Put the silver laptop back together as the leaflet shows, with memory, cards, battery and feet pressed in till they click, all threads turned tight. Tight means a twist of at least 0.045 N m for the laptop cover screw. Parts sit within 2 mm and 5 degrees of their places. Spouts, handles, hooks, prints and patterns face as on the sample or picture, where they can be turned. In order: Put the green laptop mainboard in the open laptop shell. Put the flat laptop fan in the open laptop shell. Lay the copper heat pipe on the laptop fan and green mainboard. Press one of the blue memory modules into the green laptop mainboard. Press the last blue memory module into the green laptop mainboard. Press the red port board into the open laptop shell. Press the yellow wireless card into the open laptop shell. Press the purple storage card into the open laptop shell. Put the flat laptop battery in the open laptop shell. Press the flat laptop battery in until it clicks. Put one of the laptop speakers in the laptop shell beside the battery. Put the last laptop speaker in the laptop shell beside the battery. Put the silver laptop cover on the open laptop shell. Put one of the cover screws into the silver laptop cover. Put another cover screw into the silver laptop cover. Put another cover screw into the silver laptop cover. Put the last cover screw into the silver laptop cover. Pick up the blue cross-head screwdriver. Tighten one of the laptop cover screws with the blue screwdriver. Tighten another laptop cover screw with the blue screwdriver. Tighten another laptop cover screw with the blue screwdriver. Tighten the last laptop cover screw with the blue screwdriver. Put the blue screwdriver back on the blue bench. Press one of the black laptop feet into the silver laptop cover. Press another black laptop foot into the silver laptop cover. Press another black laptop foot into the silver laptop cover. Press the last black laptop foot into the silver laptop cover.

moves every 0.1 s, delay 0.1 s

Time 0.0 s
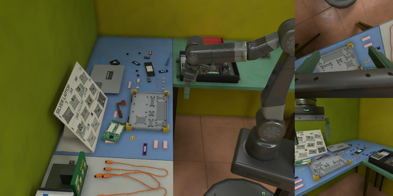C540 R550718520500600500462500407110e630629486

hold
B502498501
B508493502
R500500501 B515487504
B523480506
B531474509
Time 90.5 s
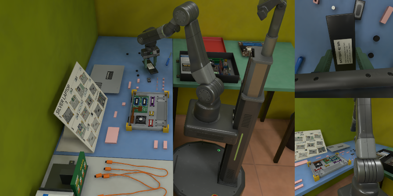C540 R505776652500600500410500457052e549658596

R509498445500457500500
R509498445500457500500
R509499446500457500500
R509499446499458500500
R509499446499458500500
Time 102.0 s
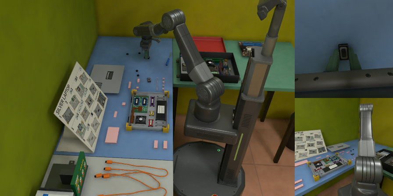C540 R499787699500600500476500403020e536681628

hold
R501489499
R502479496
R504472483
R506473467500499500500
R508481454500498500500
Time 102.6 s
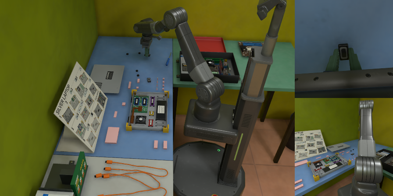C540 R500779695500600501476501403020e539677624

R510492446499497499500
R511499444499497499500
R511500444500497500500
R511499444
R510498444499498500500
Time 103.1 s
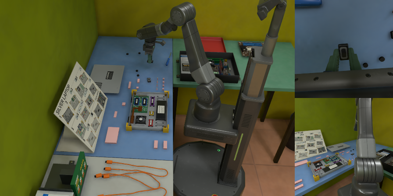C540 R506776666500600501481501402020e546663606

R510499444499497500500
R511499444500497500500
R511499444500497500500
R511499444499497500500
R510500444499498500500
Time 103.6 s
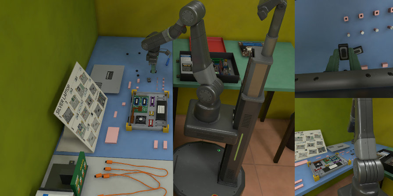C540 R511776637500600501485501401020e555654588

R510500444499498500500
R511499444500497500500
R511499444500497500500
R510499444499497500500
R510500446
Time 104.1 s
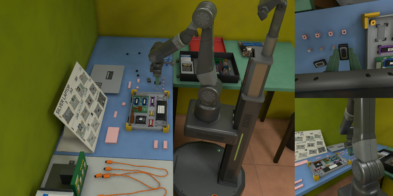C540 R516776607500600501490501400020e566649574

R509502449499498500500
R508505455499498500500
R505509471499498500500
R502512487
R499509496
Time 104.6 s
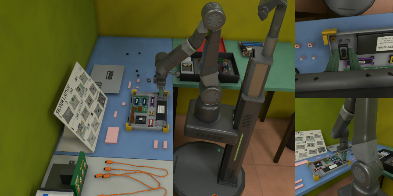C540 R520779585500600500494500400020e575647567

hold
hold
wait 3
R500500501
R500501501
hold
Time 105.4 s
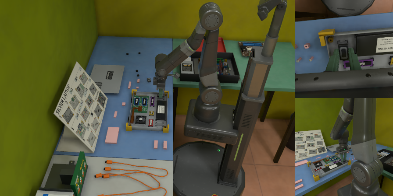C540 R520780585500600500494500400020e572647567

hold
hold
R500503500
R500506500
R500507500
R500505500
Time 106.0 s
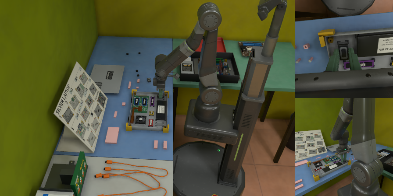C540 R520782585500600500494500400020e570648567

R501504500
R501503500
R500502500
hold
hold
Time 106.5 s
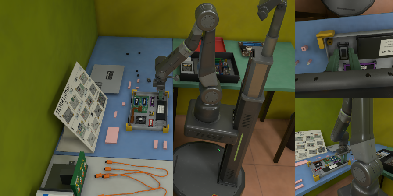C540 R520784585500600500494500400020e567648567

R500500500500500500510
R500500500500500500509
hold
hold
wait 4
R500490500
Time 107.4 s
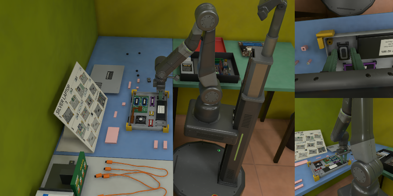C540 R520784585500600500494500400029e567648567

R500481502500501500500
R497477511500509500500
R492481523500520500505
R486489537500532500500
R482496548500540500500
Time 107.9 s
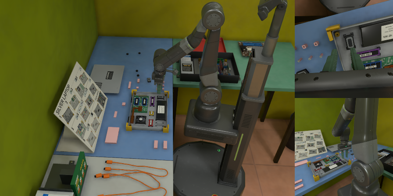C540 R517775592500600500474500403029e574647568

R481500553500544500500
R481500553501545500500
R481500553501545500500
R482501551501544500500
R485505544501538500500
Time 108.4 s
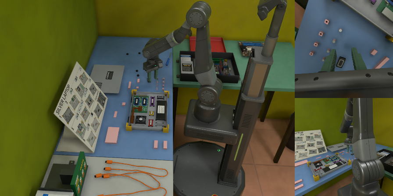C540 R507775619500600499412500453034e560650577

R488510534501529500500
R492513520501517500500
R497514508500507500500
R500508501
hold
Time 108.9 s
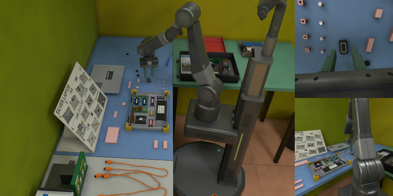C540 R503781632501600499401500488034e549655587

R501500499501500500500
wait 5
R501499499
hold
R501499499
hold
hold
R501506500500500501500
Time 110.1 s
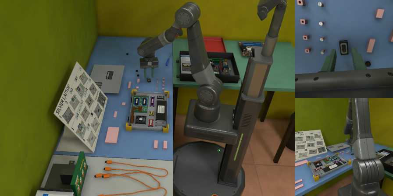C540 R503781632501600500401501488034e549655587

R500513500
R500516500
R500513499
R501507499
hold
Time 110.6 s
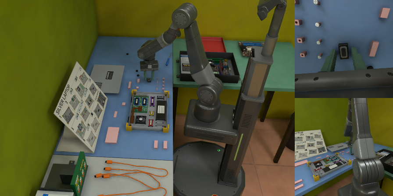C540 R503787632500600500401500488034e545657590

hold
R501499500500500500466
hold
hold
hold
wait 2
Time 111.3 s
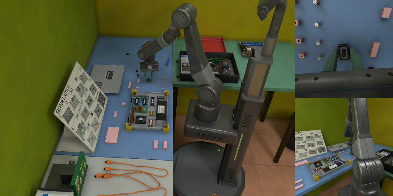C540 R503787632500600500401500488021e545658590

hold
hold
R501490499
R501480496500499500500
R503473483500493501500
R505473468500487500500
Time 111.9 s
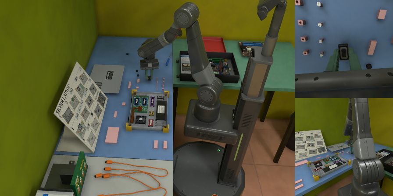C540 R503782631500600500401500487020e548656588

R507481455500483500500
R507493447500480500500
R508499444499478500500
R508500444499478500500
R508500444499478500500
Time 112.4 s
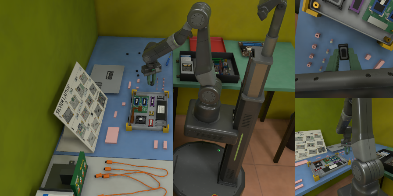C540 R507776605500600500412500453020e561650574

R508500444500478500500
R508500444500478500500
R508500444499478500500
R508500444499478500500
R508500444499479500500
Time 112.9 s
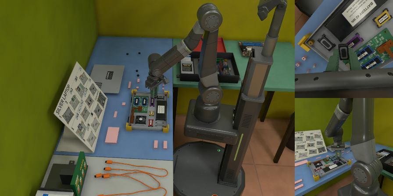C540 R511776576499600501437500422020e570648565

R508500443499479500500
R507500443499478500500
R507500444499478500500
R507500445499478500500
R507502449499480499500
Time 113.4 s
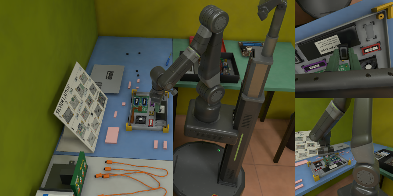C540 R515776546499600501472500404020e574647560

R506504455499483499500
R503509471499489500500
R501512487499495500500
R500509497
hold
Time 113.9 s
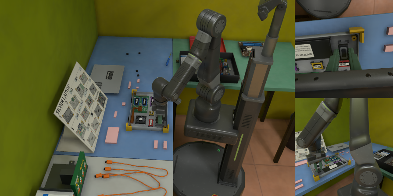C540 R517780530500600500494500400020e570648553

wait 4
R499500501
hold
hold
hold
R500503501
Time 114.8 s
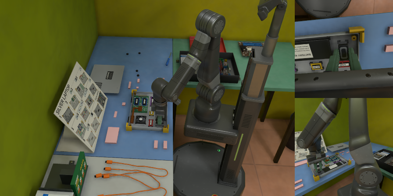C540 R517780530500600500494500400020e569649552

R501507501
R501508501
R500506501
R500504501
R500503500
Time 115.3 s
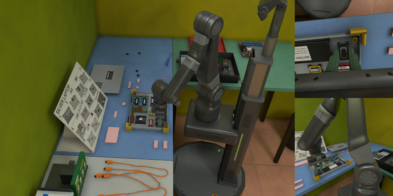C540 R517783530500600500494500400020e567649551

hold
hold
hold
R500500501500500500510
R500500501500500500509
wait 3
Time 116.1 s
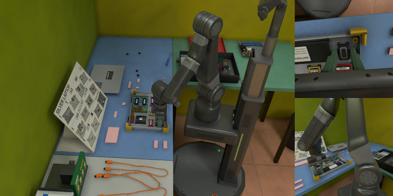C540 R517784530500600500494500400029e566650550

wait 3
R501491501
R500481502
R497470507498500501500
R493466514496501501540
R486474528492503501540
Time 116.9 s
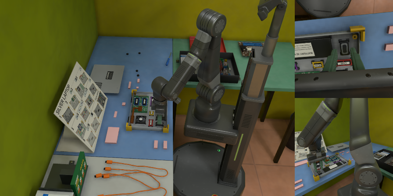C540 R516777531499600499494499400029e572648555

R479487540489504501540
R474495546488505502540
R474497546488505503540
R475498546488505503540
R475498547488504503540
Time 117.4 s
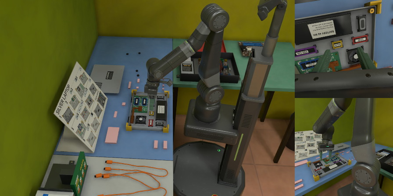C540 R505769551495598480487479403069e575647564

R474498547488504503522
R474498546488505504500
R475498546488505504500
R476497546488504504500
R476497546488504504500
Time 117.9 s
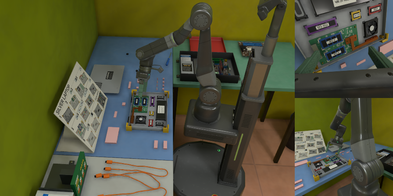C540 R492768576487590458481456412110e561650572

R475497545488504505500
R475497545488504505500
R475497545488505505500
R476497545488505505500
R476497545488504505500
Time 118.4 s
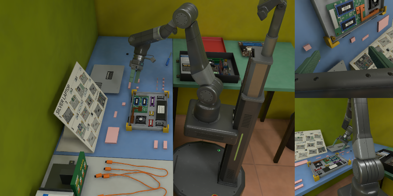C540 R478766600476576440479436426110e545658591

R476497545489504506500
R475497545489504506500
R476497545489504506500
R476497545488504506500
R476496544488505507500
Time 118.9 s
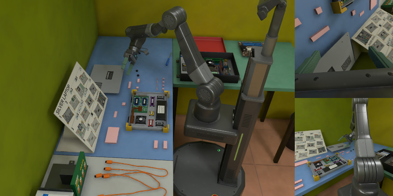C540 R465765625465559428482420443110e534671612

R475496544489505507500
R475497544489504507500
R476497544489504508500
R476497544489504508500
R476496543490504507500
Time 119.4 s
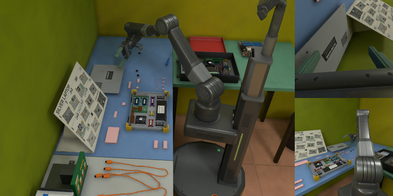C540 R452764650453538420489408463110e528692632

R479497537491504506500
R483497530492503506500
R488497521495502505500
R493498512497502503500
R496498504
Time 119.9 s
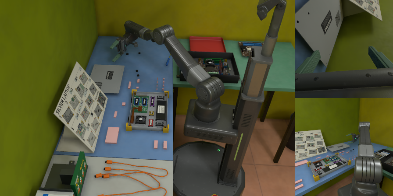C540 R442763669446520418498403477110e525714645

hold
hold
hold
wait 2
R501498498
R502498497
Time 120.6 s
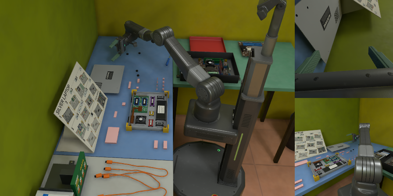C540 R441762670445518419499402479110e524716646

hold
hold
hold
R500507499
R500515498
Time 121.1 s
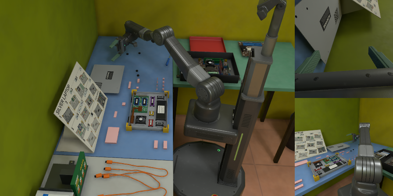C540 R441762670445519419499402478110e525715646

R497521494
R494520489
R490513483
R488503480
R490498481
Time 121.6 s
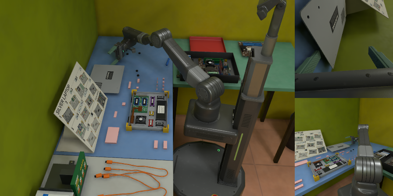C540 R437771665445518419499402479110e522718645

R493499486500500500478
R496500493
R499499498500500500460
R501498500500500500460
R501498501500500500460
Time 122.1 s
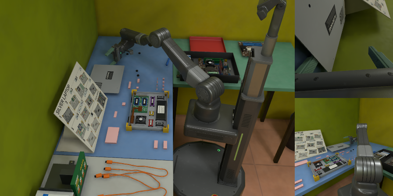C540 R434771660445518419499402479099e520716642

R501498500500500500460
R501499500500500500460
R501499500500500500460
R501499501500500500460
R501499500500500500460
